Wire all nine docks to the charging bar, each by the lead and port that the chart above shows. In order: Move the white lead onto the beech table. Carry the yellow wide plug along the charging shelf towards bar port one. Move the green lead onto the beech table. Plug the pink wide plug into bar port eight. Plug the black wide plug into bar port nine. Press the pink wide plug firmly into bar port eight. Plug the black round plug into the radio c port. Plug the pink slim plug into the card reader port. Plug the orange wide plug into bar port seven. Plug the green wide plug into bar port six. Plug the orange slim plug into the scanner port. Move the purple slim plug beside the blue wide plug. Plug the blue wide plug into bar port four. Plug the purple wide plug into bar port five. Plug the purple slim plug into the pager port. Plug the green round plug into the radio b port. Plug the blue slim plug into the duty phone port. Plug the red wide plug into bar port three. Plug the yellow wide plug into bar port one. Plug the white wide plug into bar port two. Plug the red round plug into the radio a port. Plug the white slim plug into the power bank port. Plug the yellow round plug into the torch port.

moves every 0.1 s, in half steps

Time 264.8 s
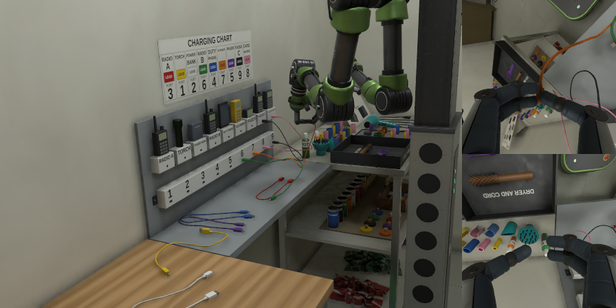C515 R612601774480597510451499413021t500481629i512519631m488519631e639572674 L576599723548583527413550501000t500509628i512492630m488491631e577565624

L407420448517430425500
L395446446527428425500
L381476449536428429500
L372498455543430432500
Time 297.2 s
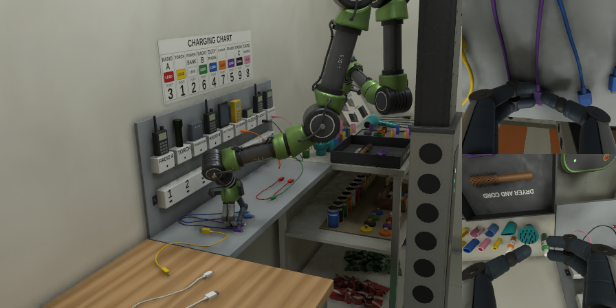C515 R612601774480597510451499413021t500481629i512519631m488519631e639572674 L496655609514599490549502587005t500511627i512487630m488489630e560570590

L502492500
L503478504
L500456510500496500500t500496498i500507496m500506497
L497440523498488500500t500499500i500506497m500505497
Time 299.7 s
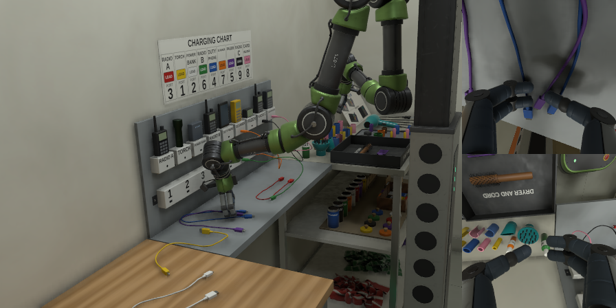C515 R612601774480597510451499413021t500481629i512519631m488519631e639572674 L491654629517598489513509599016t500517629i512483631m488484631e557569595

hold
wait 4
L502498500
hold
L502492500
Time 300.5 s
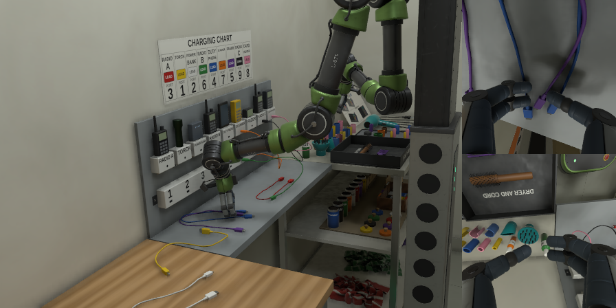C515 R612601774480597510451499413021t500481629i512519631m488519631e639572674 L491654629517598489513509599021t500519630i512482631m488481631e557569595

L502486500
L504472497
L507458494502500500500
L520458488504500497500
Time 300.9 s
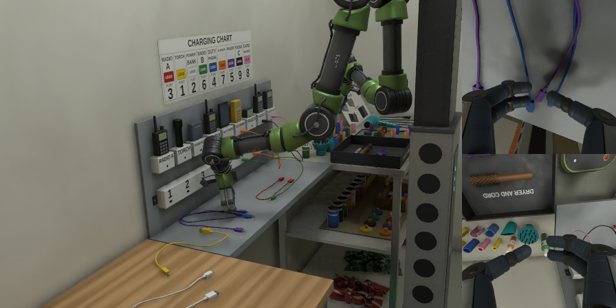C515 R612601774480597510451499413021t500481629i512519631m488519631e639572674 L491649629517598490513508599021t500519630i512482631m488481631e559569594

L541474479507502496500
L554492474509502494500
L557502472509502494500
L546504476507502494500
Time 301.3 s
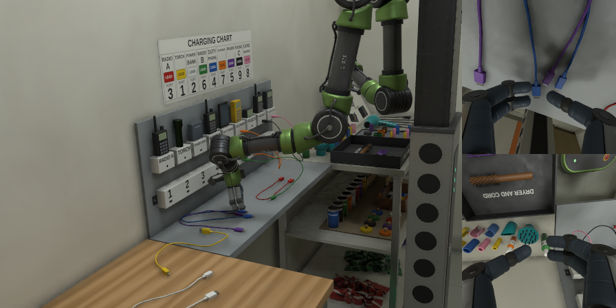C515 R612601774480597510451499413021t500481629i512519631m488519631e639572674 L499647625519598494514504599021t500519630i512482631m488481631e567571591

L533502483
L518502490
L509500496502500500500
hold
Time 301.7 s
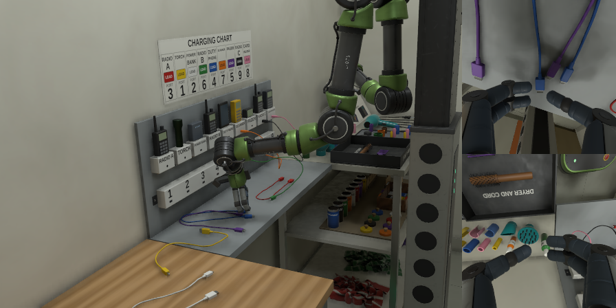C515 R612601774480597510451499413021t500481629i512519631m488519631e639572674 L503648623521598495514502599021t500519630i512482631m488481631e570572590

hold
hold
L508506498500502500500
L512512498500504500500
L516518499
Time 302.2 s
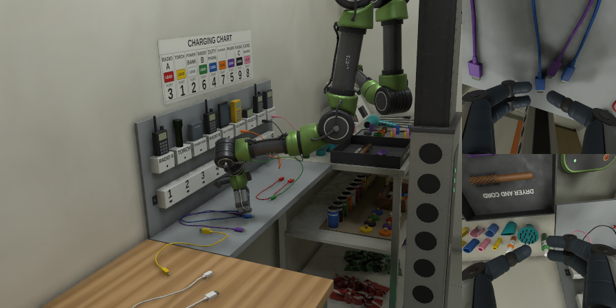C515 R612601774480597510451499413021t500481629i512519631m488519631e639572674 L504649623521598496515501599021t500519630i512482631m488481631e571572590

L516520499498504500500
L512526499
L506530499
L500526500
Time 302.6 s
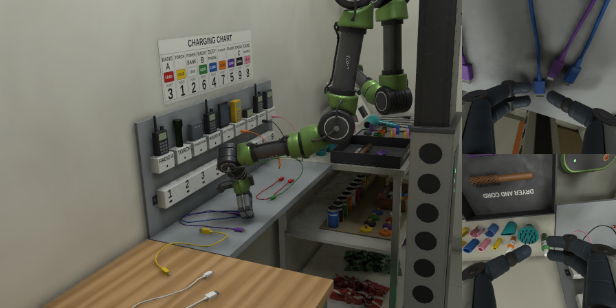C515 R612601774480597510451499413021t500481629i512519631m488519631e639572674 L506654623521598494517502599021t500519630i512482631m488481631e571572590

L494516499
L487506499
L484502499
L487506499
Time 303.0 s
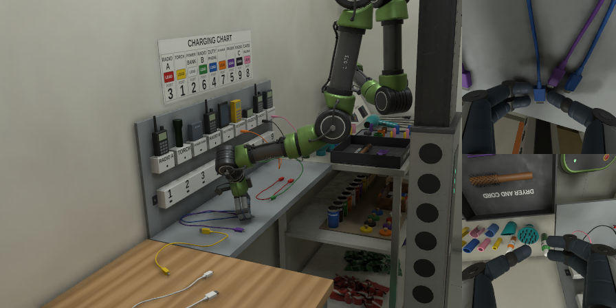C515 R612601774480597510451499413021t500481629i512519631m488519631e639572674 L504655623521598495517502599020t500519629i512482630m488481631e569572591

L496508499
hold
Lt500501501i500498501
Lt500502501
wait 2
L502508498t500497501i500503501m500505499
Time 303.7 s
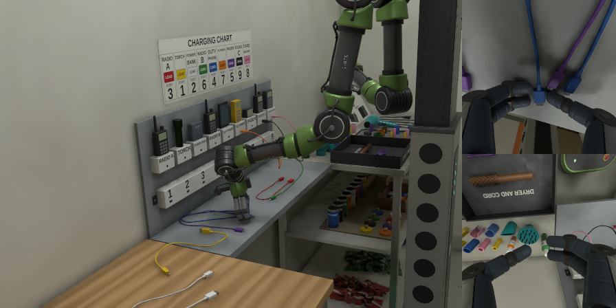C515 R612601774480597510451499413021t500481629i512519631m488519631e639572674 L503655623520598495517502599020t500519628i512482629m488481631e568571591

Li500504501m500505500
Lm500505500
L504508497t500497501i500504501m500505500
Lt500501501i500499501m500505500
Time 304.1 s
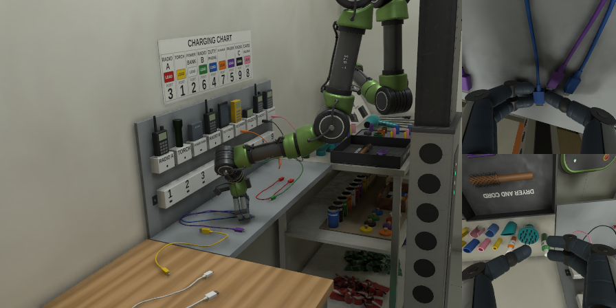C515 R612601774480597510451499413021t500481629i512519631m488519631e639572674 L503655624520598495517502599013t500516628i512485630m488486631e568571591

Lt500499500i500501500m500502499
Lt500496498i500503499m500503498
Lt500493496i500505498m500505496
hold
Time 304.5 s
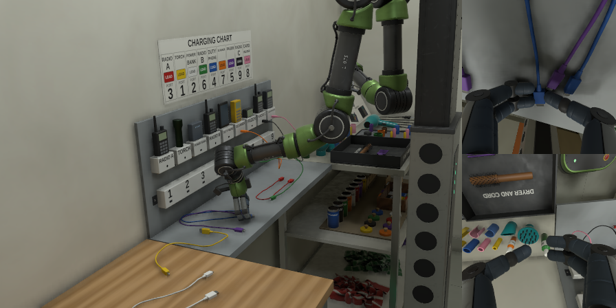C515 R612601774480597510451499413021t500481629i512519631m488519631e639572674 L503655624520598495517502599012t500516628i512486629m488488630e568571591

hold
Lt500494498m500504498
hold
hold
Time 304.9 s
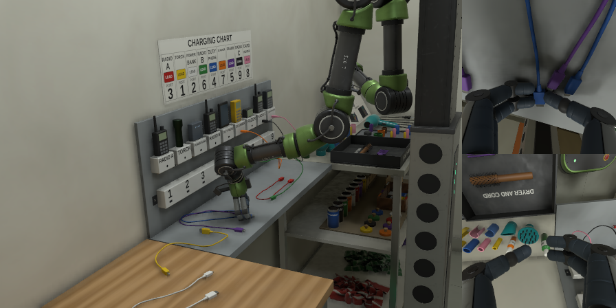C515 R612601774480597510451499413021t500481629i512519631m488519631e639572674 L503656623520598494517502599011t500515627i512486629m488488630e568571591

hold
L502492498500506500500
L500472498500514500500
L496444501500528500500
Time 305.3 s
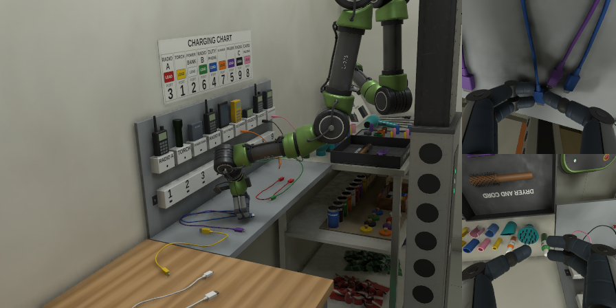C515 R612601774480597510451499413021t500481629i512519631m488519631e639572674 L503653623520598494522502598010t500513627i512485630m488487630e568571591

L493414506500542502500t500498499i500504498m500503498
L488384511498562511500t500498500m500504498
L482364514495578526500i500505497m500505497
L479360517492586549500t500497499i500506497
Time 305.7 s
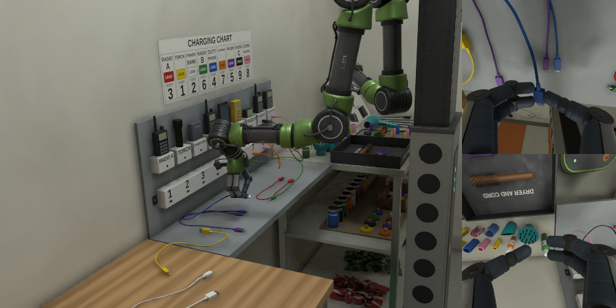C515 R612601774480597510451499413021t500481629i512519631m488519631e639572674 L500637625510599488550505587010t500514627i512486630m488487631e568571592

L479368519492586569500t500496498
L481380518492588577500t500495498i500507497m500506497
L485392517489592576500i500503499m500507496
L487402515479598568500m500508496
